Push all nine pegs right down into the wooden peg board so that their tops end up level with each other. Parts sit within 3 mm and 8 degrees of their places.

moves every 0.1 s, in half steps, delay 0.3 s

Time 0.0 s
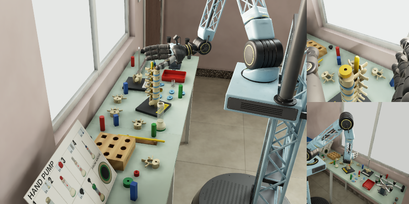C530 R504678668407517469468499595152t500408676i530590678m500590678r470590678e603555697

hold
Ri500503499r500503499
Ri500513494r500513494
Ri500520490r500520490
Ri500528483r500528483
Ri500522485r500522485
Ri500512490r500512490
Ri500506494r500506494
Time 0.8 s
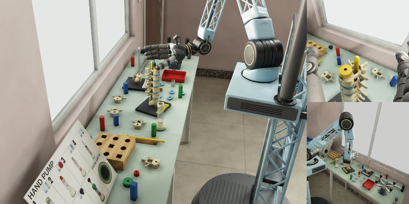C530 R504678668407517469468499595152t500408676i530605671m500590678r470605671e602555697

Ri500504496r500504496
hold
R497498499499498498500t500504500m500497500
R490496495501496497500t500507500m500493500
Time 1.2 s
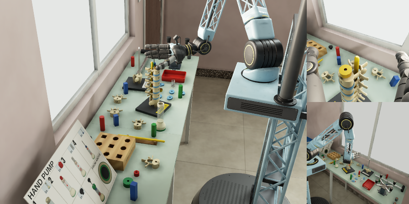C530 R504678668407517469468500595152t500407676i530619662m500590678r470619662e602555697

R481494491503490495500t500510500i500504496m500490500r500504496
R473492487501486491500t500511500m500490500
R467490483500482487500t500510499m500490499
R462488480502482485500t500508499m500490499
R460488479502482480500t500506499m500489499
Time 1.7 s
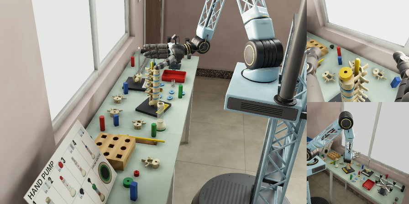C530 R502677667408520465465500594146t500414676i530621661m500583679r470621661e601553695

R461488481504482478500t500506500m500489500
R462490480504482478500t500507500m500489500
R462492478504484478500t500508500m500489500
R462496478506488477500t500508500m500489500
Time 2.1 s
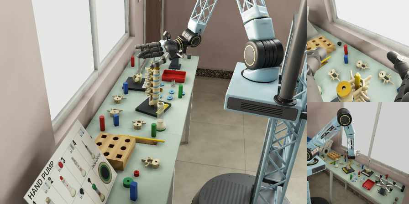C530 R494675663416529454453504588122t500425676i530620661m500570678r470620661e597548687

R463498476507490475500t500509500m500489500
R465502475507490475500t500509500m500488500
R468506477506492473500t500509500m500488500
R469510476508496472500t500509500m500488500
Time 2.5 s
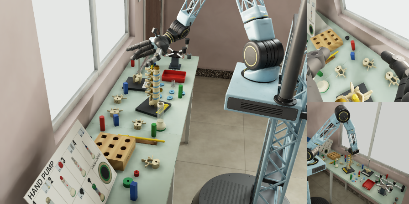C530 R486674659428543445444511582101t500432676i530620662m500557678r470620662e591543678

R471512473509498474500t500509500m500489500
R472514471511500474500t500509500m500495500
R471518473513502473500t500509500m500496500
R471518473513504475500t500510500
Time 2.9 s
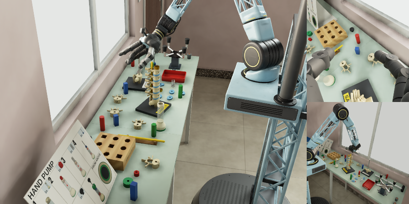C530 R480676653442559444442518579078t500442676i530620662m500543678r470620662e584541670

R472520471513504475500t500511500
R472520471516506476500t500501500m500498500
R472522469518510478500t500506499i500503497m500488498r500503497
R473522467519512480500t500502500i500505495m500500501r500505495
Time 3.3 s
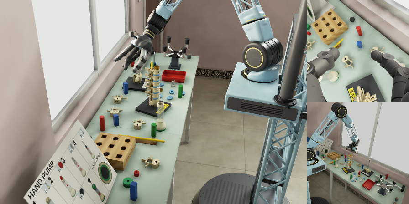C530 R474680648454573449447523581061t500452676i530620662m500536678r470620662e576540660

R473524467519514481500t500505500m500502501e464500444
R470526465520516483500t500501500m500503501e465504448
R470528463521518487500t500504500m500503500e463506440
R467530460522520491500e461508437
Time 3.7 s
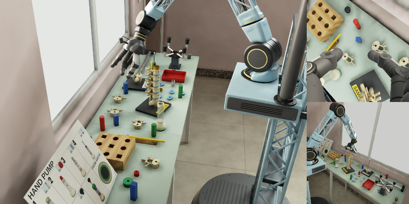C530 R468685641464585460456522587049t500458676i530619662m500530677r470619662e567539648

R466532458521520493500e459510435
R466534458518520497500e460514433
R469536460515520502500e462516432
R469536460514520504500e461518428
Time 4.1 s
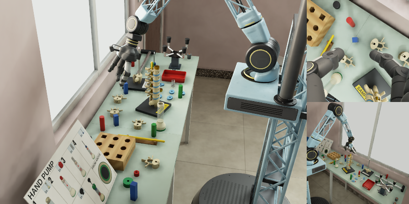C530 R462691634470593478469513594051t500461676i530619662m500535678r470619662e559540637

R467540456513522507500e458522427
R462546451511522507500e457530423
R461550449507520510500e455536422
R462550451504518511500
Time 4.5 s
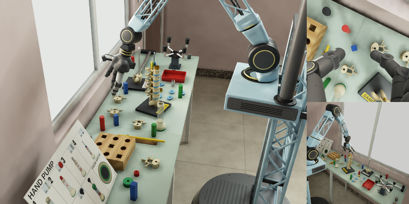C530 R454699626468594492483502599050t500462676i530619662m500536678r470619662e551544623

R466548458501512510500
R470546465502508506500
R480536475
R488526483
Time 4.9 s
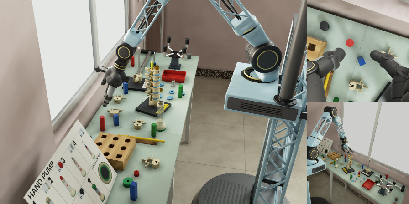C530 R446709616462592502497496600050t500462676i530619662m500536678r470619662e541551608

R496514495
hold
hold
hold
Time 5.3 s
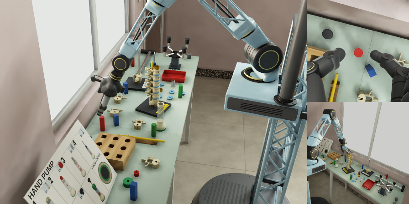C530 R441717610460591505501496600050t500462676i530619662m500536678r470619662e535558601

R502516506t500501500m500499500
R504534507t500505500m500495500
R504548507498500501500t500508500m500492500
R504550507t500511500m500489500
